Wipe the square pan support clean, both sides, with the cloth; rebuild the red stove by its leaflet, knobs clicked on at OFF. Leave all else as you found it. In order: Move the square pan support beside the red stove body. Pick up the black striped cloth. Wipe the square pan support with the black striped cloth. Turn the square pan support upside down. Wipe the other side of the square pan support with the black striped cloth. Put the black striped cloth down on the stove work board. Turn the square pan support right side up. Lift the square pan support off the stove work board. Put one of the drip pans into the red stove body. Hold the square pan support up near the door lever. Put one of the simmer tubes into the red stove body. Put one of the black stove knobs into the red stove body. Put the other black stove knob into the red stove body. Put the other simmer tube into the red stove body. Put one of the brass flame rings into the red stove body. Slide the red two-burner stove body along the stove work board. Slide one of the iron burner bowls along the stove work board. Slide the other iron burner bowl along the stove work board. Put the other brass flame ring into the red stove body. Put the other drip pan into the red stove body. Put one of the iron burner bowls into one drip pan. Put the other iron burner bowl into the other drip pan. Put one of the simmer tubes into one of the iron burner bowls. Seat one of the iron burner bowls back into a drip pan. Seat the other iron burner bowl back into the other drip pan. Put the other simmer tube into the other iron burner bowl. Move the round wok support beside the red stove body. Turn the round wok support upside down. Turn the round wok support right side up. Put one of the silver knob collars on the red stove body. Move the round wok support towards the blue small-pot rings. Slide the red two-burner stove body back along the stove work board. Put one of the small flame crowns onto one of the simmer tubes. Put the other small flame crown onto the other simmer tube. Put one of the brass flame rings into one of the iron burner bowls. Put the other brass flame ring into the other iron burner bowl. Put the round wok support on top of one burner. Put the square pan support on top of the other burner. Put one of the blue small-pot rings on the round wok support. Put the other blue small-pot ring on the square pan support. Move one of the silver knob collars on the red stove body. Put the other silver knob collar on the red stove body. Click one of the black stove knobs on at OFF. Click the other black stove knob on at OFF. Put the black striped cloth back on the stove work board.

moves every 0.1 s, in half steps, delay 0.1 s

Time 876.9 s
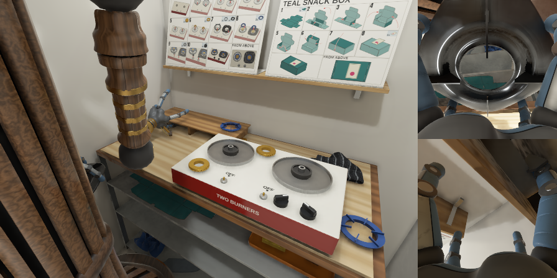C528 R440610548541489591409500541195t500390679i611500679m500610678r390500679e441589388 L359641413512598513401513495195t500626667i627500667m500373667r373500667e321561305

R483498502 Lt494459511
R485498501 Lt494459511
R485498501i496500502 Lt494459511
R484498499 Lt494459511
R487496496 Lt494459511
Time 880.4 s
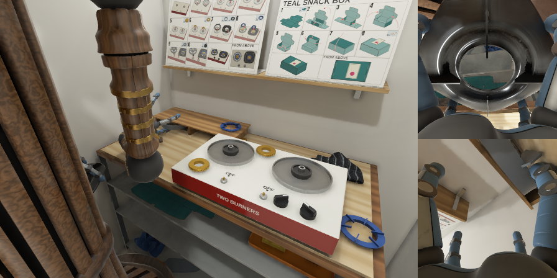C528 R429610528538490592408500538195t500390679i609500679m500610678r390500679e451591375 L359641413512598513401513495195t500626667i627500667m500373667r373500667e321561305

R500496496i497500501 Lt494459511
R501496497 Lt494459511
Lt494459511
Lt494459511
R499498498i497501501 Lt494459511
R497498495 Lt494459511
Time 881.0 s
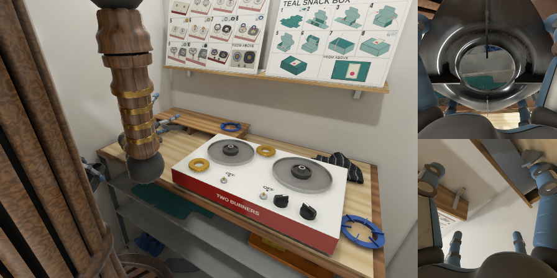C528 R429610527537490592407501537195t500390679i609500679m500610678r390500679e452591374 L359641413512598513401513495195t500626667i627500667m500373667r373500667e321561305

R495496494 Lt494459511
R493496490503500501500i498500501 Lt494459511
R489496488 Lt494459511
R486498487500498500500 Lt494459511
R486498487 Lt494459511
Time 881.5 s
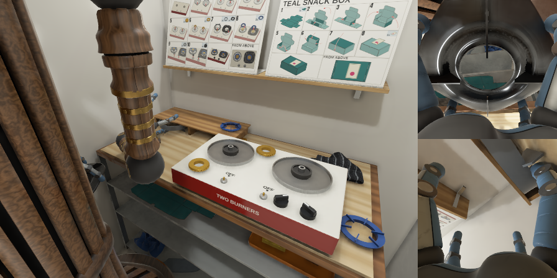C528 R427609526537489592407500537195t500390679i611500678m500610678r390500679e452591374 L359641413512598513401513495195t500626667i627500667m500373667r373500667e321561305

R486498487i496500502 Lt494459511
R486496485501498502500 Lt494459511
R487496484i495500502 Lt494459511
R489498483500498500500 Lt494459511
R491500482500496500500 Lt494459511
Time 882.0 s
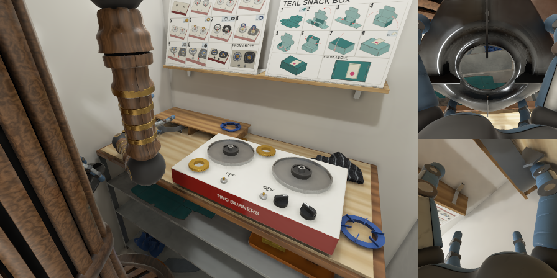C528 R423609522535489593407500536195t500390679i611500679m500610678r390500679e453592372 L359641413512598513401513495195t500626667i627500667m500373667r373500667e321561305

R490498480500494500500i495500501 Lt494459511
R487496480502494499500 Lt494459511
R487496480502496499500 Lt494459511
R488498481500496500500 Lt494459511
R488498481501494502500 Lt494459511
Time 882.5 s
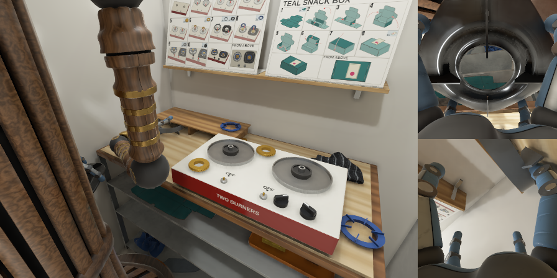C528 R419609517531489594405500531195t500390679i609500679m500610678r390500679e456592369 L359641413512598513401513495195t500626667i627500667m500373667r373500667e321561305

R489498479501494502500e521500494 Lt494459511
R491498478500496500500i497501501 Lt494459511
R490498476500496500500 Lt494459511
R493498477500496500500 Lt494459511
R490498476500494500500 Lt494459511
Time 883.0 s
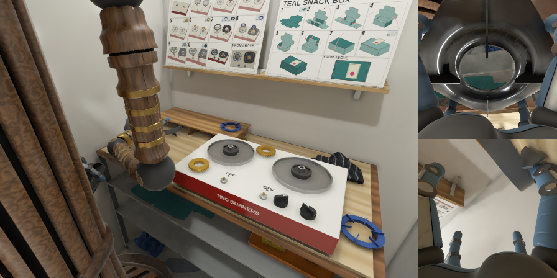C528 R416609512527489596404500527195t500390679i609500679m500610678r390500679e461592367 L359641413512598513401513495195t500626667i627500667m500373667r373500667e321561305

R492498475500494500500i498500502 Lt494459511
R494498474500494500500 Lt494459511
R495498473502494499500 Lt494459511
R494498471i496500501 Lt494459511
R496498471501496502500i495500501 Lt494459511
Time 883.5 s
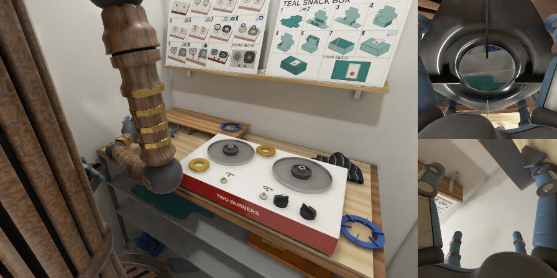C528 R414609506521489597402500522195t500390679i611500679m500610678r390500679e466591363 L359641413512598513401513495195t500626667i627500667m500373667r373500667e321561305

R498498470501494502500 Lt494459511
R500498469500494500500 Lt494459511
R500498469500496500500 Lt494459511
R499498471500496500500 Lt494459511m501565513
R501498470500496500500 Lt494459511
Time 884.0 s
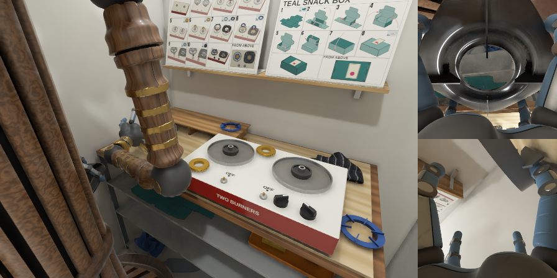C528 R413609498517489598402499517195t500390679i610500679m500610678r390500679e473590359 L359641413512598513401513495195t500626667i627500667m500373667r373500667e321561305

R503498467i497501501 Lt494459511
R507498465502498499500 Lt494459511
R508498467502498499500 Lt494459511r564499512
R508498467500498500500 Lt494459511
R508500467500498500500 Lt494459511r563499512
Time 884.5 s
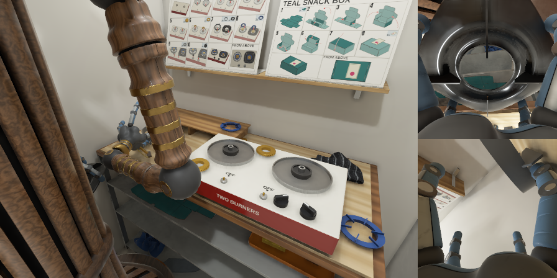C528 R414609489515489598401500515195t500390679i610500679m500610678r390500679e480589355 L359641413512598513401513495195t500626667i627500667m500373668r373500667e321561305

R510498468 Lt494459511
R509498469501498502500 Lt494459511
R509498469 Lt494459511
R508498471500498500500 Lt494459511r564499512
R503498480 Lt494459511
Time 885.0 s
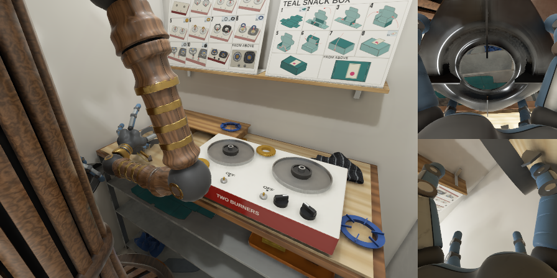C528 R417609481513489599401499513195t500390679i610500679m500610678r390500679e486586351 L359641413512598513401513495195t500626667i627500667m500373668r373500667e321561305

R503500487 Lt494459511r563499512
Ri496500501 Lt494459511
Lt494459511
Lt494459511
Lt494459511r564499512
Ri497499501 Lt494459511
R501498502e505498506 Lt494459511r563499512
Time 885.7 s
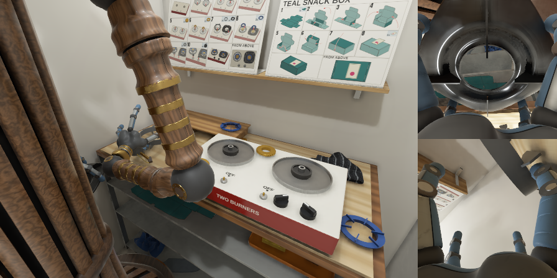C528 R417609478512489599401499512195t500390679i609500679m500610678r390500679e488586350 L359641413512598513401513495195t500626667i627500667m500373668r373500667e321561305

R500498504496500500500 Lt494459511
R501498506493500499500 Lt494459511
R499496507492498502500 Lt494459511
R499498507492498502500 Lt494459511
R500498509489500501500 Lt494459511
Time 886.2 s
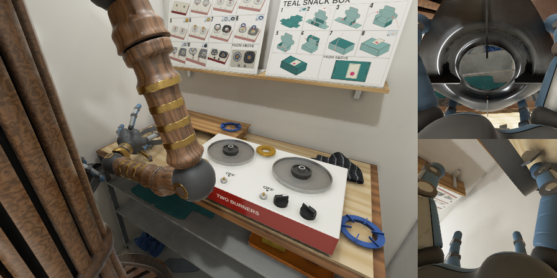C528 R417609480512494599401500512195t500390679i610500679m500610678r390500679e489585350 L359641413512598513401513495195t500626667i627500667m500373668r373500667e321561305

R502496513485500501500 Lt494459511
R503496519480500501500 Lt494459511
R504498525474500502500i497501502 Lt494459511
R506498529471500504500 Lt494459511
R504498529469500505500 Lt494459511
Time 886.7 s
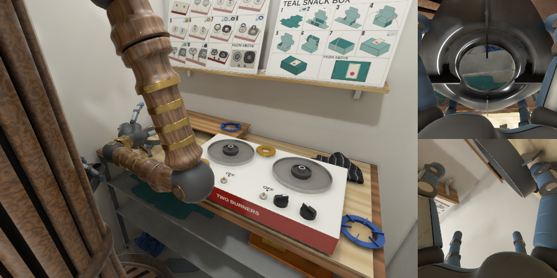C528 R418610484512511599401500512195t500390679i610500679m500610678r390500679e488585349 L359641413512598513401512495195t500626667i627500667m500373668r373500667e321561305

R502500530469500505500 Lt494459511
R501502529468500503500i497500501 Lt494459511m500564513
R504502529468500503500 Lt494459511
R504506529469500505500 Lt494459511
R503508528469500505500i498499500 Lt494459511
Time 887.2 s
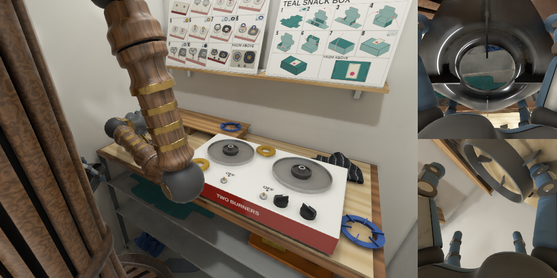C528 R419611493511539591401500512195t500390679i609501680m500610678r390500679e481588352 L359641413512598513401512495195t500626667i627500667m500373667r373500667e321561305

R505510527468500503500 Lt494459511
R505510527468500503500i500499500 Lt494459511
R502512526466500504500i500499500 Lt494459511
R502512521471500504500i501499500 Lt494459511
R502510517477500503500i501500499 Lt494459511
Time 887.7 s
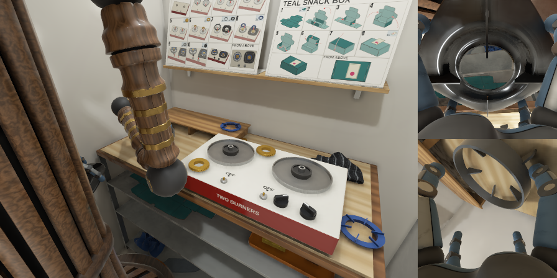C528 R420615500509565575401500512195t500390679i607500680m500610678r390500679e468591361 L359641413512598513401512495195t500626667i627500667m500373667r373500667e321561305

R503506510485500501500i501500499 Lt494459511
R501502502494500501500i502500499 Lt494459511
R500498496498500501500 Lt494459511
R501498488 Lt494459511
R499496485 Lt494459511
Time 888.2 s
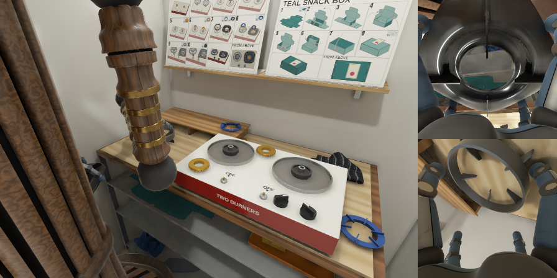C528 R420617502508574567401500512195t500390679i609500679m500610678r390500679e462591366 L359641413512598513401513495195t500626667i627500667m500373667r373500667e321561305

R497494481 Lt494459511
R495490482 Lt494459511
R495484482 Lt494459511
R496476484 Lt494459511
R498468487 Lt494459511
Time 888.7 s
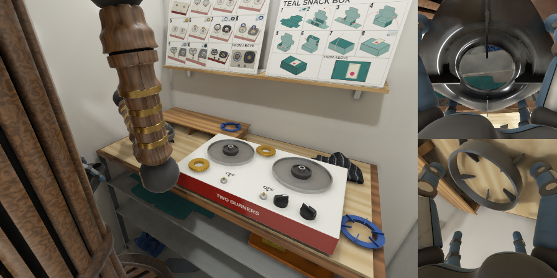C528 R419615498508574567401500512195t500390679i610500679m500610678r390500679e464591364 L359641413512598513401513495195t500626667i627500667m500373667r373500667e321561305

R499464489 Lt494459511
R500466491 Lt494459511
R499470494 Lt494459511
R500478496 Lt494459511
R501486497 Lt494459511
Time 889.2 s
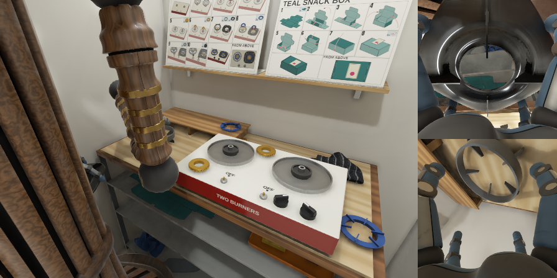C528 R418607495508574567401500512195t500390679i610500679m500610678r390500679e463591365 L359641413512598513401513495195t500626667i627500667m500373667r373500667e321561305

Lt494459511
R500498500 Lt494459511
Lt494459511
Lt494459511
R501498497 L499496498t494459511
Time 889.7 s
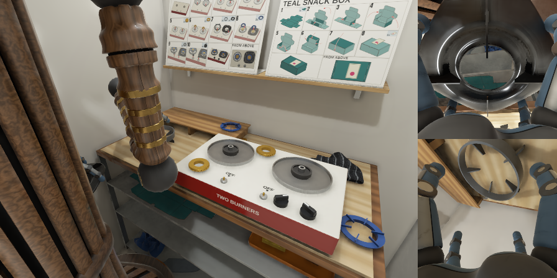C528 R418605495508574567401500512195t500390679i610500679m500610678r390500679e463591365 L359641413512598513401513495195t500626667i627500667m500373667r373500667e321561305

R501488497e504490503 L499488498t494459511e500490500
R499476498e504476503 L502474499t494459511e500476500
R499462498e501462502 L502460499t494459511e500464500
R502452499e499458503 L501450497t494459511e500458500
R500446500e496458505 L499446498t494459511e499456498
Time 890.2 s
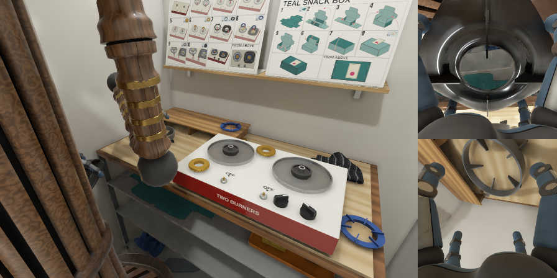C528 R418599495508574567401500512195t500390679i610500679m500610678r390500679e463587366 L359635413512598513401513495195t500626667i627500667m500373667r373500667e321556305

R499452498e496458502 L500450500t494459511e498458501
R501456497e500458500 L500454500t494459511e498458501
R501458497e500458500 L501456497t494459511e500458500
R501458497e500458500 L501456497t494459511e500458500
R502458499e500458500 L501458497t494459511e500458500
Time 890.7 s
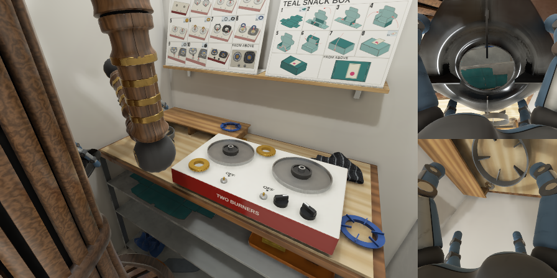C528 R418586495508574567401500512195t500390679i610500679m500610678r390500679e462575366 L359622413512598513401513495195t500626667i627500667m500373667r373500667e321545305

R502458499e500458500 L500456500t494459511e500458500
R499458498e500458500 L500456500t494459511e500458500
R499458498e500458500 L500456500t494459511e500458500
R502458499e500458500 L501456497t494459511e500458500
R502464499e504458498 L501462497t494459511e500458500
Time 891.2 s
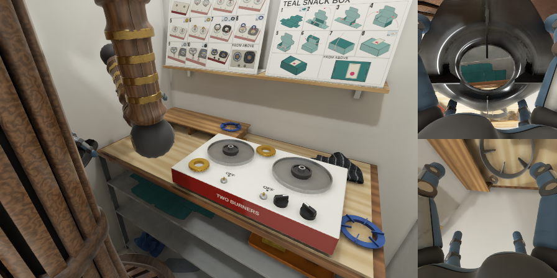C528 R418575495508574567401500512195t500390679i610500679m500610678r390500679e462564366 L359611413512598513401513495195t500626667i627500667m500373667r373500667e321533305

R501474497e507462496 L501474497t494459511e502462499
R501488497e505478497 L499486498t494459511e502480499
Lt494459511
Lt494459511
Lt494459511
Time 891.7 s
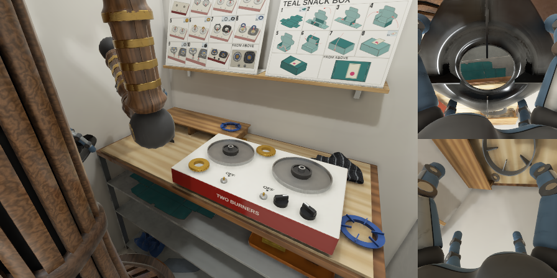C528 R419571495508574567401500512195t500390679i610500679m500610678r390500679e463557366 L359607413512598513401512495195t500626667i627500667m500373667r373500667e321526305

Lt494459511
L502498499t494459511
Lt494459511
R499500498e503488496 Lt494459511e498490501
Re506478495 L501498497t494459511e499480503
Re510470493 Lt494459511e501474502
Re512468492 Lt494459511e502472504
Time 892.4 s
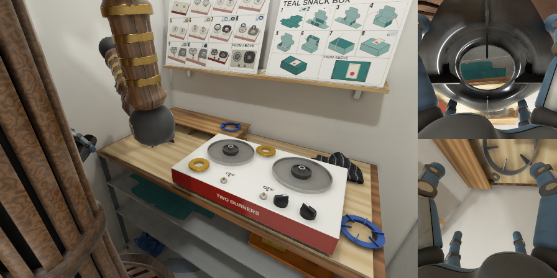C528 R418570495508574567401500512195t500390679i610500679m500610678r390500679e464554365 L359607413512598513401512495195t500626667i627500667m500373667r373500667e321524306

Re512462492 L499498498t494459511e500468504
Re512460492 Lt494459511e500466504
Re512458492 Lt494459511e501466506
Re510460493 Lt494459511e501466506
Re508464494 Lt494459511e501470506
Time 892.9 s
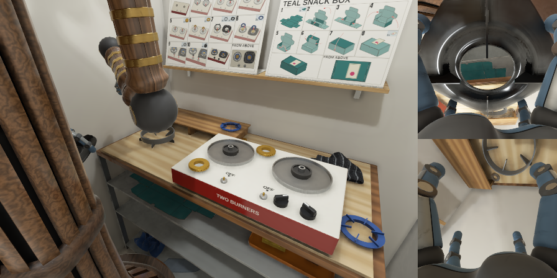C528 R418570495508574567401500512195t500390679i610500679m500610678r390500679e467544363 L359607413512598513401513495195t500626667i627500667m500373667r373500667e321516307

R501498497e506468495 L502496499t494459511e502474504
Re504474495 L501494497t494459511e502478504
Lt494459511e501484502
Lt494459511
Lt494459511
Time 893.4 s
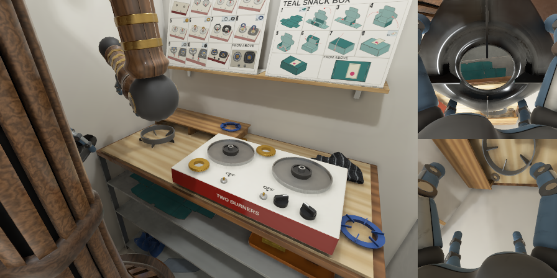C528 R418570495508574567401500512195t500390679i610500679m500610678r390500679e468537362 L359607413512598513401513495195t500626667i627500667m500373667r373500667e321509308

Lt494459511
R502496499 Lt494459511
Lt494459511
Lt494459511
Ri502500499r498500499 Lt494459511
Ri511500496r488500495 Lt494459511
Ri524500488r479500490 Lt494459511
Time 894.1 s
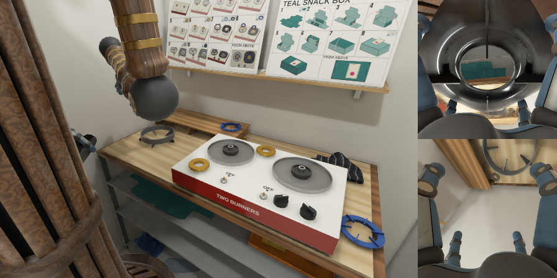C528 R418570495508574567401500512195t500390679i610500678m500610678r390500679e468536362 L359607413512598513401513495195t500626667i627500667m500373667r373500667e321509308

Ri531500482r471500483 Lt494459511
Ri522500486 Lt494459511
Ri513500490r485500488 Lt494459511
Ri506500495r492500493 Lt494459511
Lt494459511
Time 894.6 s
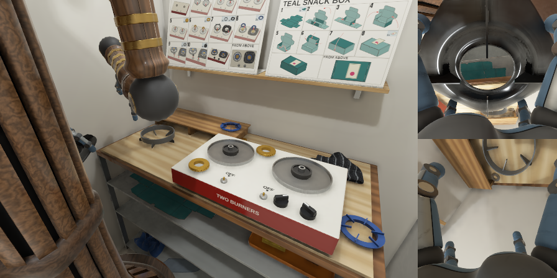C528 R418570495508574567401500512195t500390679i643500661m500610678r359500661e468536362 L359607413512598513401513495195t500626667i627500667m500373667r373500667e321509308

Lt494459511
R501500497498502501500t500505500m500493501 Lt494459511
R504504498497506504500t500511500m500488501 Lt494459511
R509508500495512507500t500511500m500488500 Lt494459511
R515514499491520513500t500509499m500489499 Lt494459511
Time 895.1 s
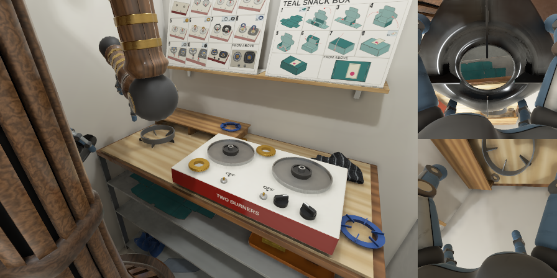C528 R419571495508575566401499514187t500396679i646500657m500603679r354500657e468537362 L359607413512598513401513495195t500626667i627500667m500373667r373500667e321509308

R520520499489528517500t500506499m500490499 Lt494459511
R524524499486534521500t500505500m500488500 Lt494459511
R524526499482538523500t500506500m500487500 Lt494459511
R529528499482540523500t500507500m500487500 Lt494459511
R527526500483538524500t500508500m500488500 Lt494459511
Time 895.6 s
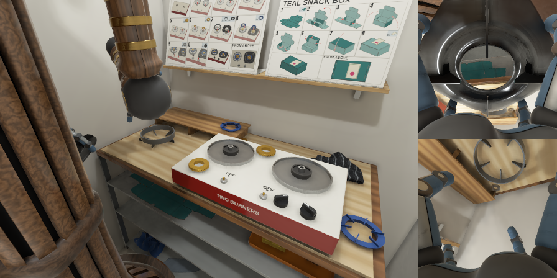C528 R424577495511584554410486541156t500409679i646500657m500584679r354500657e462537365 L359607413512598513401512495195t500626667i627500667m500373667r373500667e321509308

R529526499483538524500t500508500m500488500 Lt494459511
R530526501482538523500t500508500m500488500 Lt494459511
R529528499481538523500t500509500m500488500 Lt494459511
R527528500482538523500t500509500m500488500 Lt494459511
R529528499484540522500t500509500m500488500 Lt494459511
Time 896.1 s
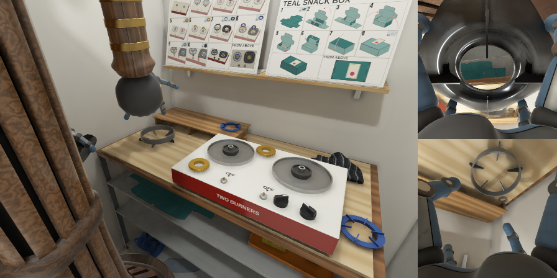C528 R432585494508593536436477573125t500422679i646500657m500566679r354500657e457537371 L359607413512598513401513495195t500626667i627500667m500373667r373500667e321509308

R529528499487540518500t500509500m500488500 Lt494459511
R530530501487540514500t500512500m500488500 Lt494459511
R528534502487542509500t500512500m500488500 Lt494459511
R528534502488546508500t500512500m500488500 Lt494459511
R528534502488546506500t500512500m500488500 Lt494459511
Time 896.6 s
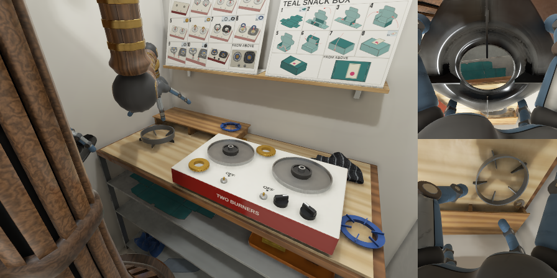C528 R439594494504598521473481594090t500439679i646500657m500548679r354500657e453537378 L359606413512598513401512495195t500626667i627500667m500373667r373500667e321509308

R527534500488546506500t500512500m500488500 Lt494459511
R527534500488546506500t500512500m500488500 Lt494459511
R530534501488546506500t500512500m500488500 Lt494459511
R528534502489542505500t500512500m500487500 Lt494459511
R527536500489538505500t500512500m500494500 Lt494459511
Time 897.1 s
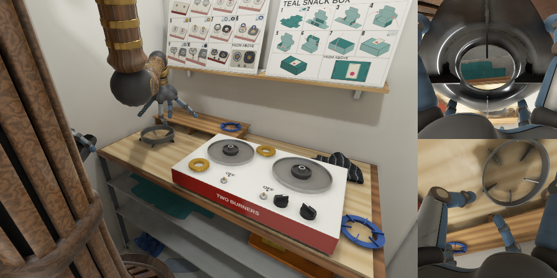C528 R447604495503600507518493598053t500458679i646500657m500530679r354500657e449535386 L359607413512598513401512495195t500626667i627500667m500373667r373500667e321509308

R520536499493530504500t500512500m500494499 Lt494459511
R513536500495522503500t500512500m500496500e489492517 Lt494459511
R509532500498512501500t500504500m500497499e488494513 Lt494459511
R502528499500504500500t500509495i498500502m500483492r503500503 Lt494459511
R501522497t500503500i499500500m500499500r500500501 Lt494459511
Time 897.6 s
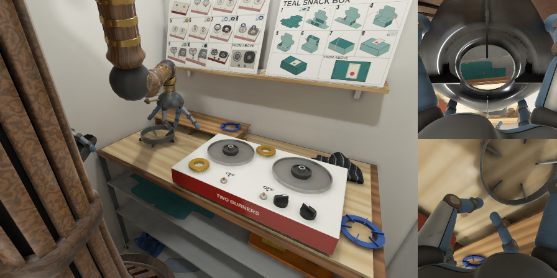C528 R451615495500600500542500591026t500475679i646500657m500521679r354500657e446534392 L359606413512598513401512495195t500626667i627500667m500373667r373500667e321509308

R501514497t500504499m500496498r501500501 Lt494459511
R501508497t500511494i498500502m500486491r504500503 Lt494459511
Rt500500501i504500497m500505502r499500499 Lt494459511
Rt500500501i504500496m500500501r497500497 Lt494459511
Rt500505498i499500500m500494497r498500498 Lt494459511
